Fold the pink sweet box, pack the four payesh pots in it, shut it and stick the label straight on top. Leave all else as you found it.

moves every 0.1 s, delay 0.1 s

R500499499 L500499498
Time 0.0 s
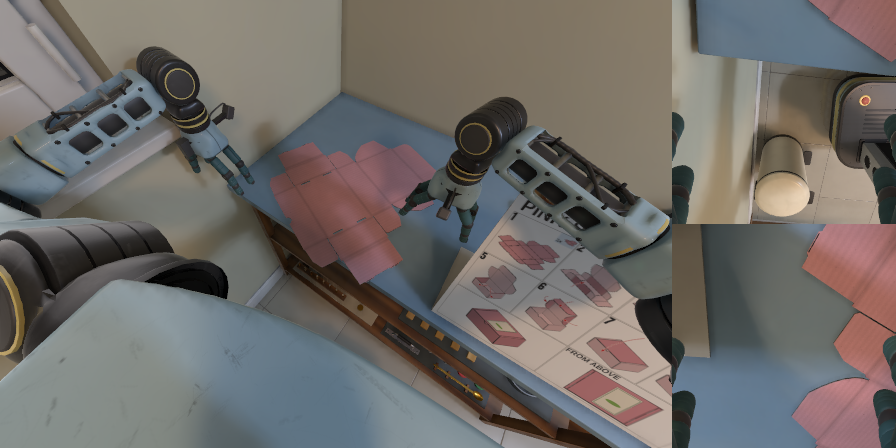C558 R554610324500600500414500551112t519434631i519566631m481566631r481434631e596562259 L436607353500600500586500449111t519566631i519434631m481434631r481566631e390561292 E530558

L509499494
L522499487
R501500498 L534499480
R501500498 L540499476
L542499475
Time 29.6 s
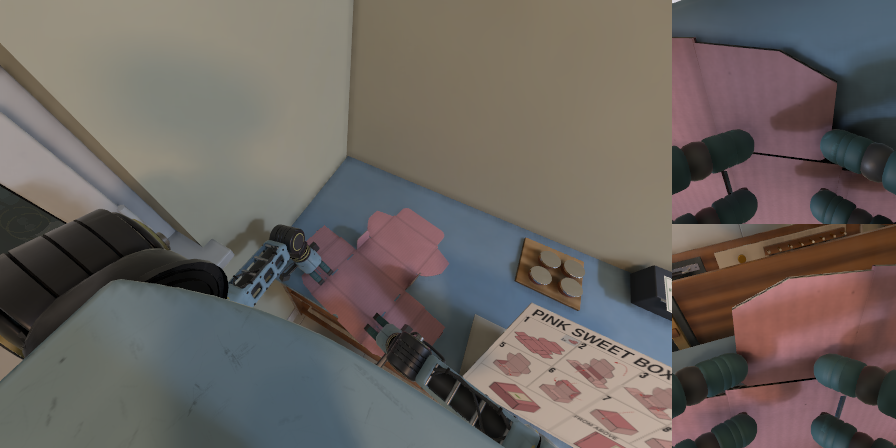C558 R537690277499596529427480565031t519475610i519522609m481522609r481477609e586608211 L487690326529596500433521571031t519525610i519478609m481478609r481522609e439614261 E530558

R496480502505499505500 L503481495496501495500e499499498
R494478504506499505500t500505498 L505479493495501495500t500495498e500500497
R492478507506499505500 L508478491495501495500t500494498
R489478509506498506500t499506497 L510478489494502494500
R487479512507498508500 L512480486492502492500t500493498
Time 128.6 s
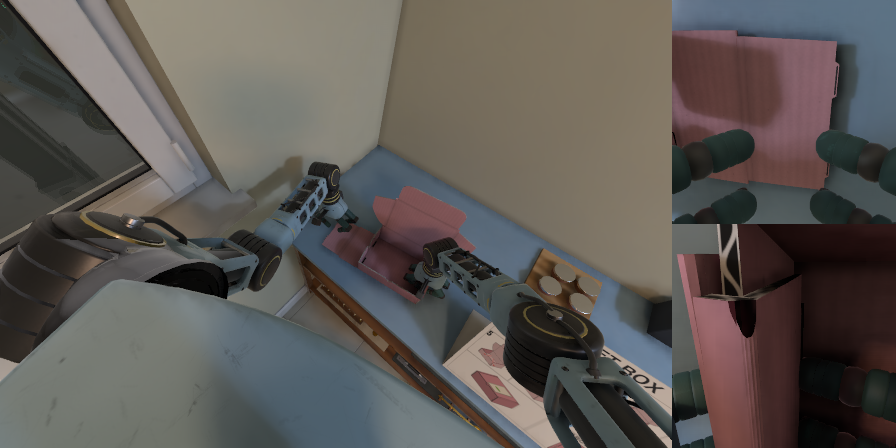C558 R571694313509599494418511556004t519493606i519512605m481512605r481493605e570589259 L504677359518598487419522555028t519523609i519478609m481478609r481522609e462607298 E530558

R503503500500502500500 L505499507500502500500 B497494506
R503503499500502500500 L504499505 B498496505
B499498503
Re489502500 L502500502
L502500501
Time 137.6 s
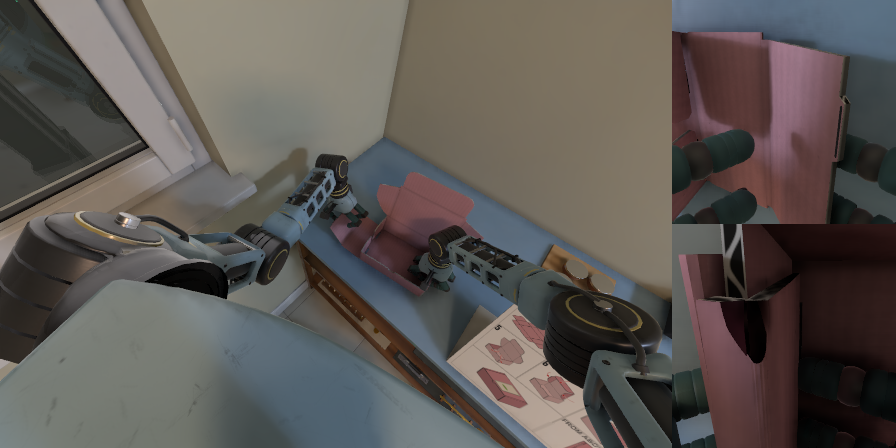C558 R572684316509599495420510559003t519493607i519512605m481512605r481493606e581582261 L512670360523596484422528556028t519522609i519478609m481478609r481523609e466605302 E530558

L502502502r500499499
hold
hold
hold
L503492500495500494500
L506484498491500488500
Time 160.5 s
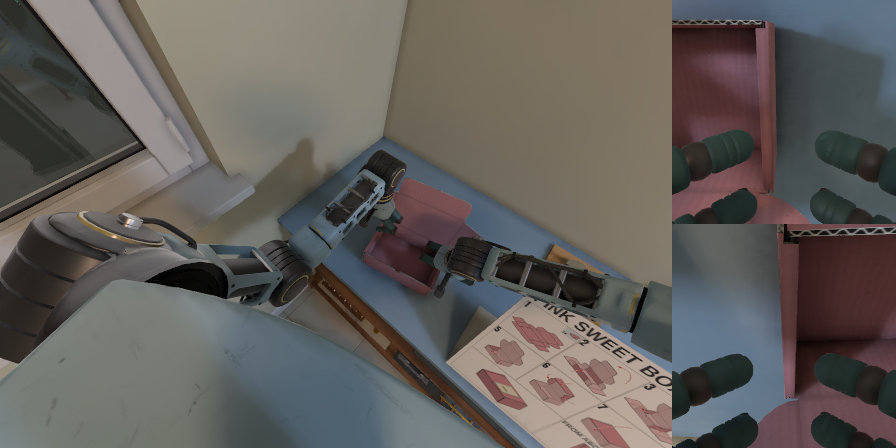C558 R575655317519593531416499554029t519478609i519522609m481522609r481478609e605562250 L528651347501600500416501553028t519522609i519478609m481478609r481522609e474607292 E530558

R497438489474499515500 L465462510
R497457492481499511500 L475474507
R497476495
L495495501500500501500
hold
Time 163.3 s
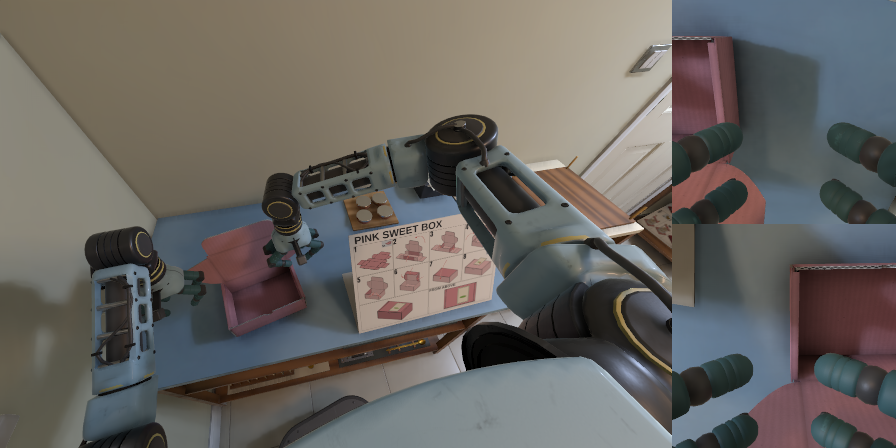C550 R476636336500600502408501460029t519478609i519523609m481522609r481478609e548554328 L412640309499600500409499459043t519530618i519471617m481471617r481529617e432609239 E474550

Li500474505m500474505r500526505
Lt500510500
Lt500505499
hold
Rt500499501i500501501m500501501r500499501
Rt500493509i500507509m500507509r500492509
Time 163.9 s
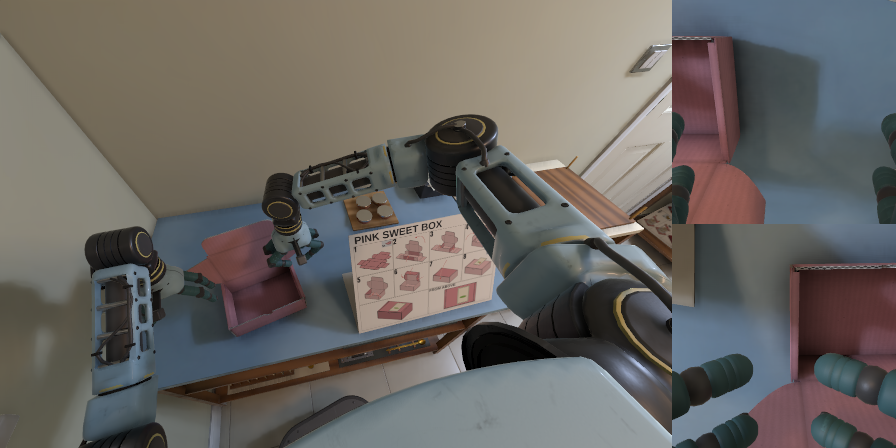C550 R476636336500600502408501460029t519478609i519523609m481522609r481478609e548554328 L412640309499600500409499459111t519565631i519434631m481434631r481566631e432609239 E474550

Rt500479519i500522520m500522520r500478520
Rt500466520i500536521m500536521r500464521
Rt500467513i500533515m500533515r500467515
Ri500526505m500526505r500474505
hold
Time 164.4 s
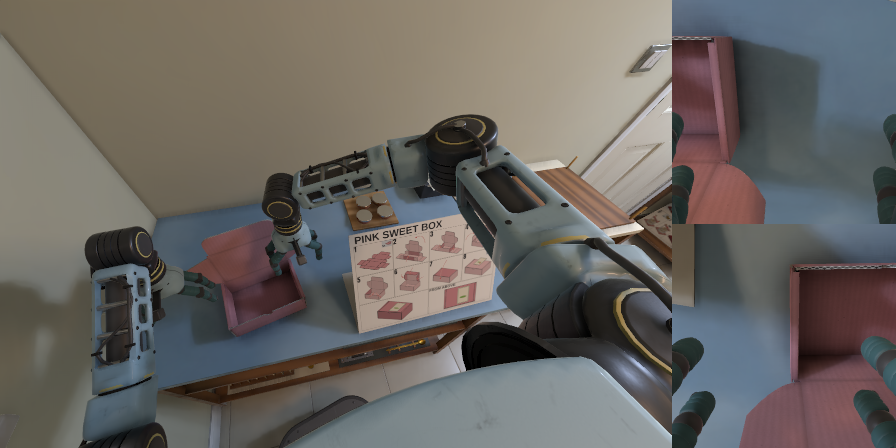C550 R476636336500600502408501460099t519441631i519557632m481557632r481444631e548554328 L412640309499600500409499459111t519566631i519434631m481434631r481566631e432609239 E474550

Rt500495499
Rt500497500
B500500501
Rt500499500 B498497507
B495493517
B493489529
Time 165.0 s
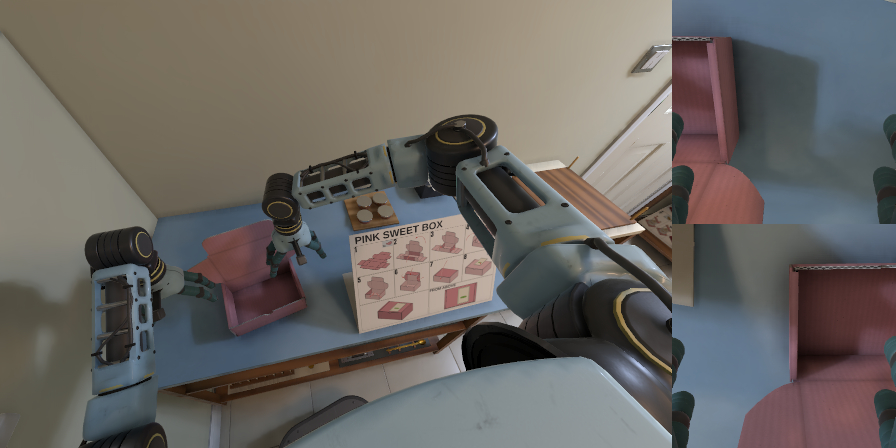C550 R476636336500600502408501460112t519434631i519566631m481566631r481434631e548554328 L412640309499600500409499459111t519566631i519434631m481434631r481566631e433609239 E474550

B491485539
B488481548
B486478556
B485475563
B483472569
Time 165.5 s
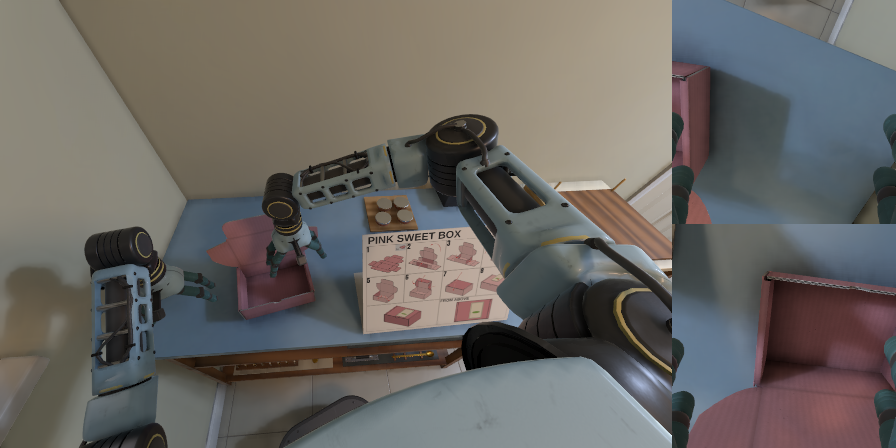C550 R477636336500600502408501460112t519434631i519566631m481566631r481434631e548554328 L412640309499600500409499459111t519566631i519434631m481434631r481566631e433610239 E474550

B482471574
B482470577
B482469578
B482468578
B482469577
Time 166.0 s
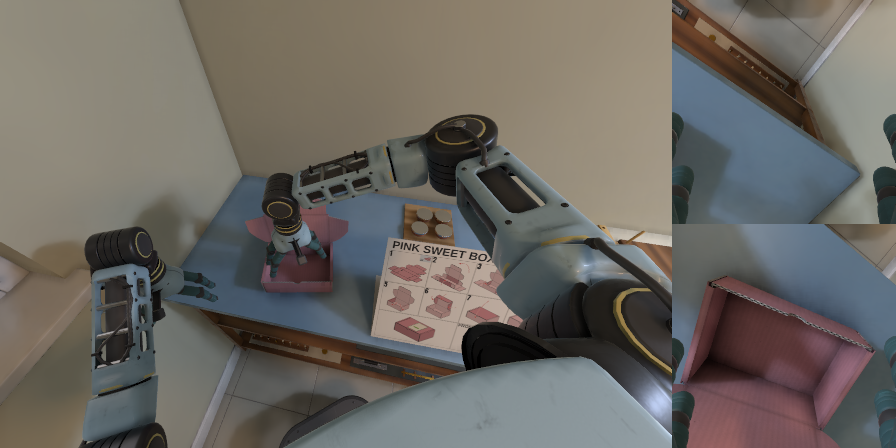C550 R476636336500600502408501460112t519434631i519566631m481566631r481434631e548554328 L412640309499600500409499459111t519566631i519434631m481434631r481566631e432609239 E474550

B483471574
B484473569
B485475563
B486478555
B488482547
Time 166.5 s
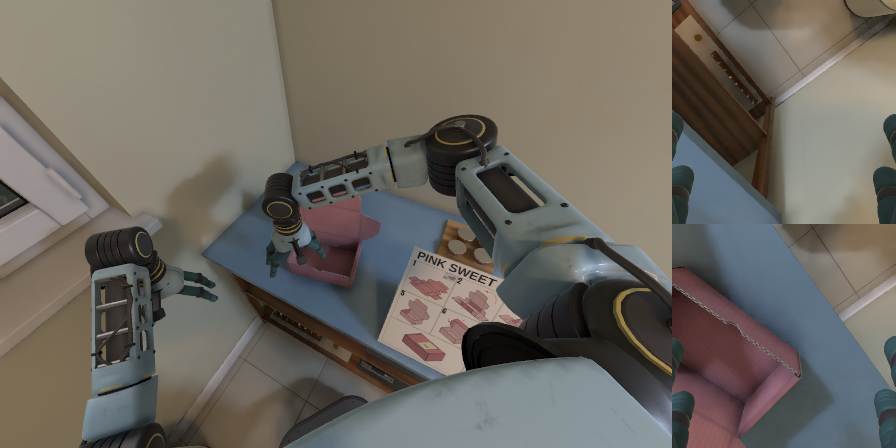C550 R476636336500600502408501460112t519434631i519566631m481566631r481434631e548554328 L412640309499600500409499459111t519566631i519434631m481434631r481566631e432609239 E474550

B491486537
B494489527
B496493517
hold
hold
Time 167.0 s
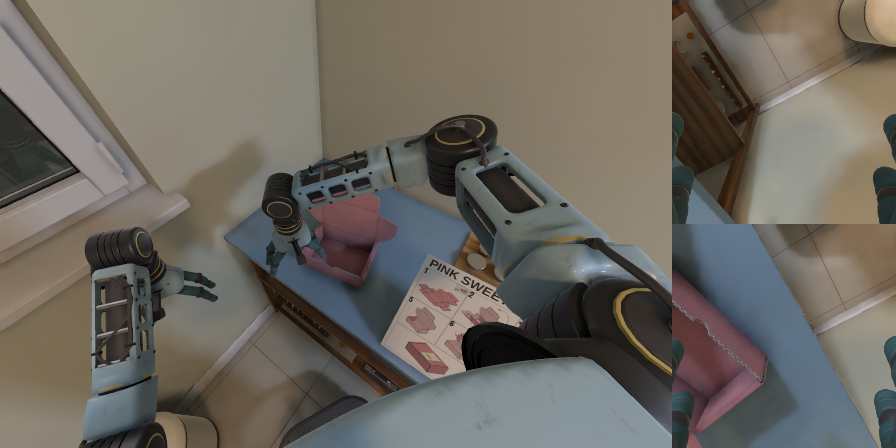C550 R476636336500600502408501460112t519434631i519566631m481566631r481434631e547554328 L412640309499600500409499459111t519566631i519434631m481434631r481566631e432609239 E474550

hold
hold
hold
hold
R501500499 L501500499
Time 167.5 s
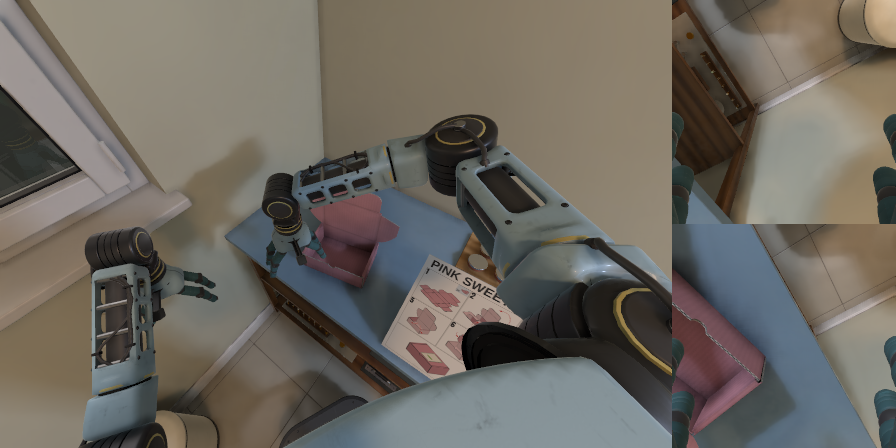C550 R476636336500600502408501460112t519434631i519566631m481566631r481434631e548554328 L412640309499600500409499459111t519566631i519434631m481434631r481566631e432609239 E474550

R500505499e499506500 L500505499e499505502
R500513499e499515500 L500513499e499513502
R500523499e499523500 L500523499e500521501
R500530499e498529500 L500530499e500525500
R501531499e498530500 L501531499e500527500
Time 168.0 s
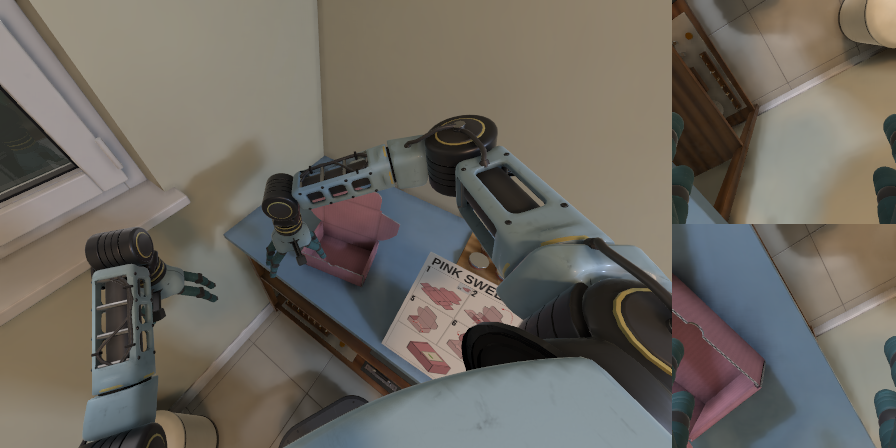C550 R476636336500600502408501460112t519434631i519566631m481566631r481434631e548554328 L412641309499600500409499459111t519566631i519434631m481434631r481566631e432610239 E474550

R501530499e499530500 L501530499e500527500
R501527499e499528500 L501527499e500527501
R500523499e500526500 L500523499e499526502
R500515499e500520500 L500515499e499521503
hold
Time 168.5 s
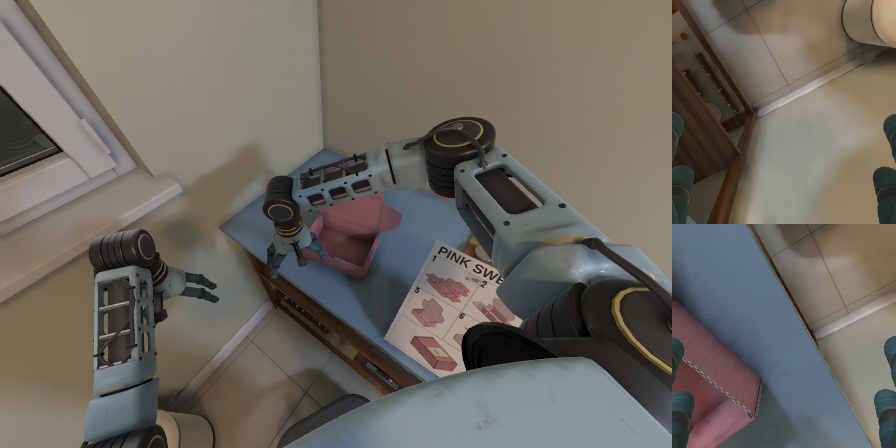C550 R476637336500600502408501460112t519434631i519566631m481566631r481434631e548555328 L412642309499600500409499459111t519566631i519434631m481434631r481566631e432610238 E474550

hold
hold
hold
R524490500t500508500i500491500m500491500r500509500 Lt500492500i500509500m500509500r500492500
R547480503t500512500i500488500m500488500r500513500 Lt500488500i500512500m500512500r500488500
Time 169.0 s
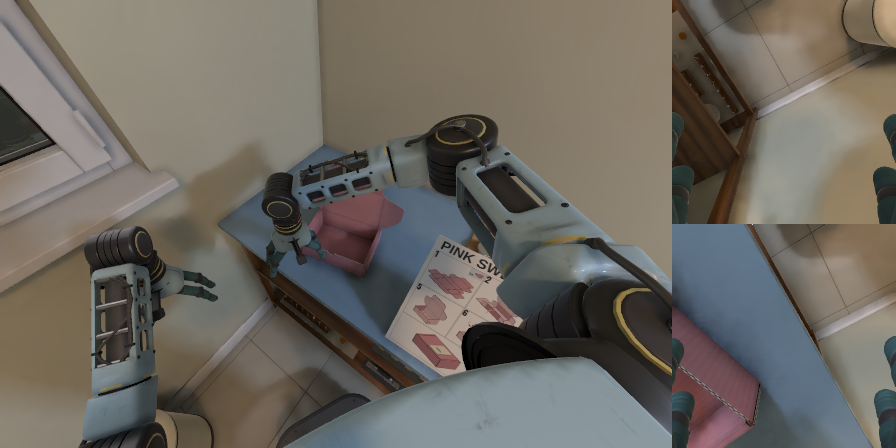C550 R476636336500600502408501460112t519434631i519566631m481566631r481434631e548554328 L412640309499600500409499459111t519566631i519434631m481434631r481566631e432609239 E474550

R567472505500501500500t500512500m500489500r500512500 Lt500489500i500511500m500512500
R574470505500502500500t500511500i500490500m500489500r500512500e571482489 Lt500489499i500511499m500511499r500490499e500499502
R576471505500504499500t500511500i500490500m500489500r500512500e572484482 Lt500489500i500511500m500511500r500490500
R576473506501507499500t500511500i500489500m500489500r500512500e571487475 Lt500489500i500511500m500512500r500489500
R575476508501510498500t500509500i500490500m500490500r500505500 Lt500488500i500512500m500512500r500489500
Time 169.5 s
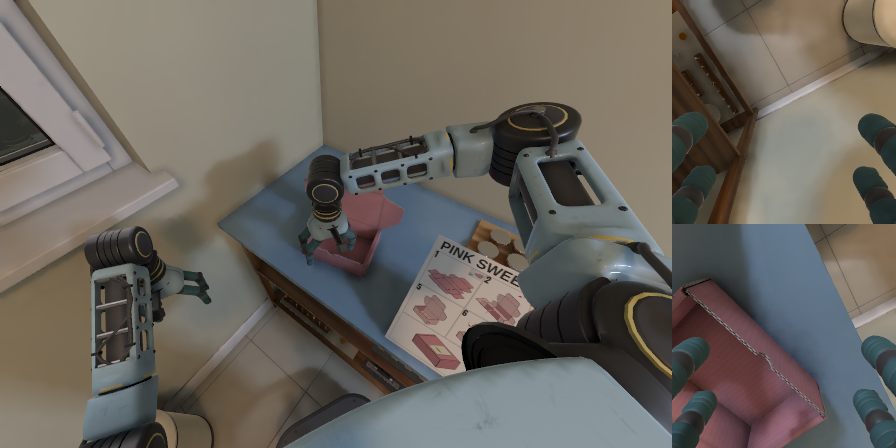C550 R500626338499600503408500462084t519451631i519552632m481551632r481450631e572548325 L412640309499600500409499459083t519549631i519449631m481450631r481551631e432609239 E474550

R576478510502513498500t500504500i500492500m500496500r500505500 Lt500488500i500511500m500512500r500489500
R577480511502515497500t500503500i500497500m500496500r500504500 Lt500488500i500511500m500512500r500489500
R578481512503517497500t500500499i500501500m500501500r500501500 Lt500488500i500512500m500512500r500489500
R578482512503518497500t500505500i500494500m500493500r500507500 Lt500495500i500511500m500510500r500488500
R577482512503519497500t500501500i500498500m500498500r500501500 Lt500495500i500505500m500505500r500495500
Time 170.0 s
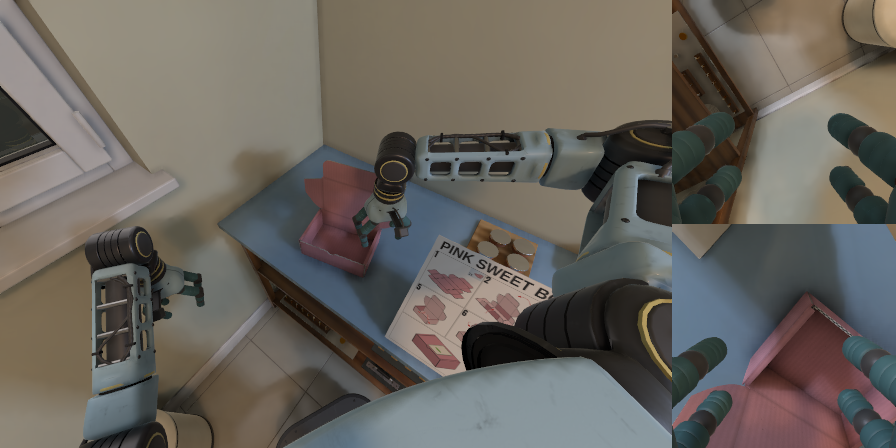C550 R531617343502600506402503478066t519459631i519542632m481542632r481459631e599547310 L412640309499600500409499459050t519531631i519465631m481467631r481536632e432609239 E474550

R577484512503520497500t500505500i500492499m500493499r500508499 Lt500498500i500505500m500504500r500495500
R578486512503520497500t500498500i500500499m500500499r500499500 Lt500496499i500504499m500504499r500496499
R579492512504520497500e523511456 Lt500493499i500511498m500510498r500490498
R578499512504520497500e518513460 Lt500500499i500501500m500501500r500498500
R577511511504520496500t500499500 Lt500502500
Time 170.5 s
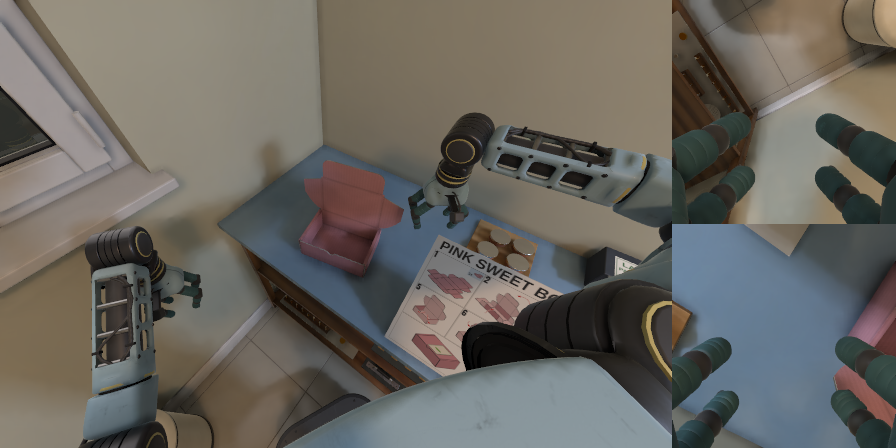C550 R562611349506599509400505505061t519461631i519538631m481538631r481462631e614551290 L411640309499600500409499459034t519525631i519474631m481475631r481527631e432609239 E474550

R574523510503519497500 Lm500496501
R571534509503519497500
R568541508503518497500
R566545508504518497500e502503492
R564547507504517497500e500504499
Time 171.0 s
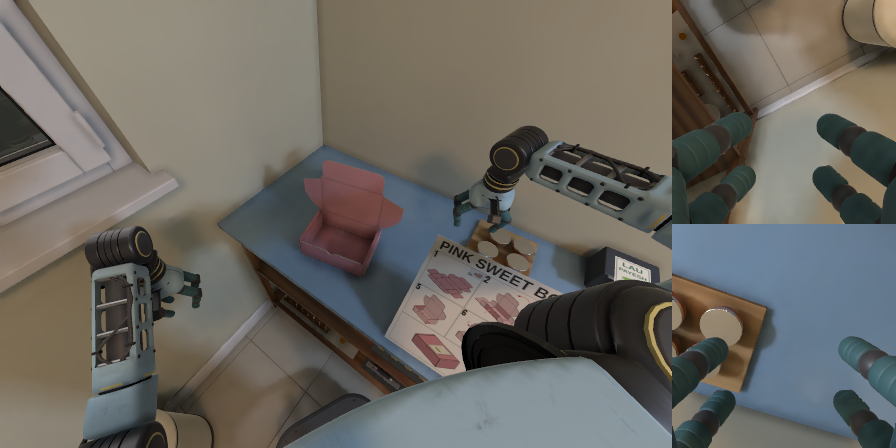C550 R592621354511599511406507532063t519460631i519539631m481539631r481461631e618554279 L411640309499600500409499459036t519526631i519474631m481474631r481526631e432609239 E474550

R557549506504515497500
R547551505503513497500
R532551503
R518547501
R508533499501502499500
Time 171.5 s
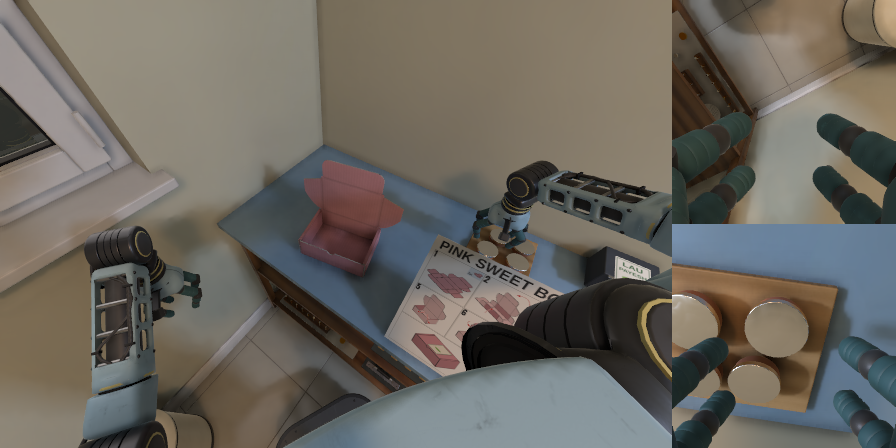C550 R613641357516598511414509551063t519460631i519540631m481539631r481461631e617555282 L411640309498600500409499459037t519527631i519473631m481474631r481527631e431609239 E474550

hold
R500506498
R500501498
R500500498501500500500
R500499499
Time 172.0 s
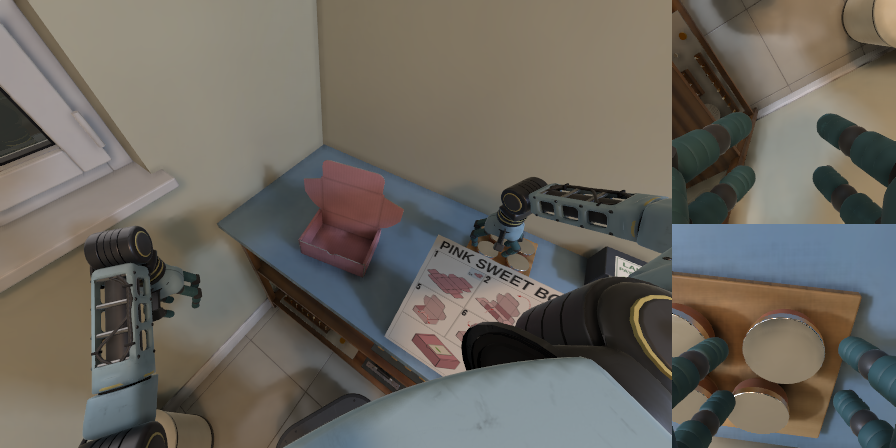C550 R615650357517598511415509552063t519460631i519540631m481539631r481461631e615554286 L411640309498600500409499459037t519527631i519473631m481474631r481527631e432609239 E474550

hold
R501505499500501500500t500505500i500495500m500495500r500505500
R502516499500503500500
R503522499t500505500i500495500m500495500
R501522499500503500500t500505500i500495500m500495500r500505500
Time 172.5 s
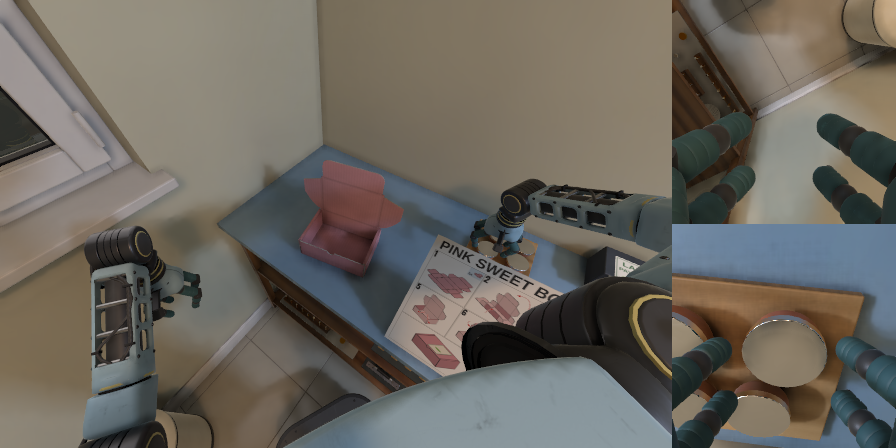C550 R616651357517598512415508553060t519462631i519538631m481538631r481462631e615554287 L411640309498600500409499459037t519527631i519473631m481474631r481527631e432609239 E474550

R500516499t500505500i500495500m500495500r500505500
Rt500505500i500495500m500495500r500505500
Rt500505500i500495500m500495500r500505500
Rt500505500i500495500m500495500r500505500
Rt500501500i500500501m500499500r500505500
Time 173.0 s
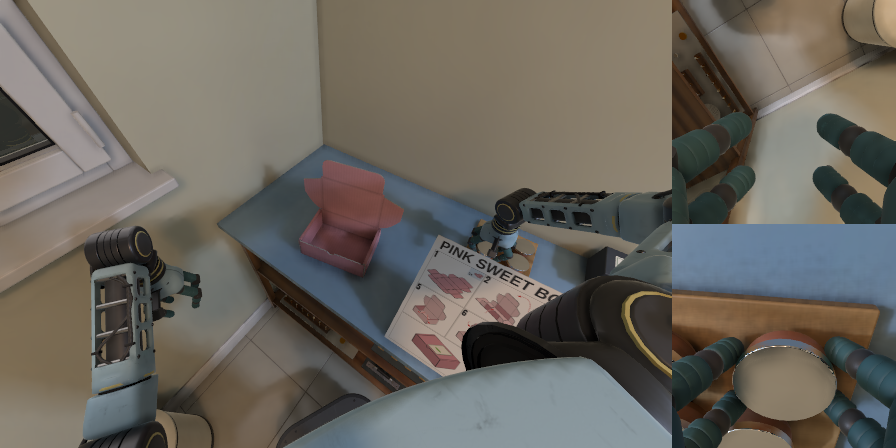C550 R616658357518598511417509555045t519470631i519531631m481531631r481469631e612554292 L411640309498600500409499459037t519527631i519473631m481474631r481527631e432609239 E474550

Rt500502499i500496499m500497499r500504499
Rt500507498i500489498m500490498r500510498
Rt500511498i500482496m500483497r500516496
R500497499t500511497m500483496r500517495
R500493499i500483496
R498478499e507496489
R495456498t500510498e512492478
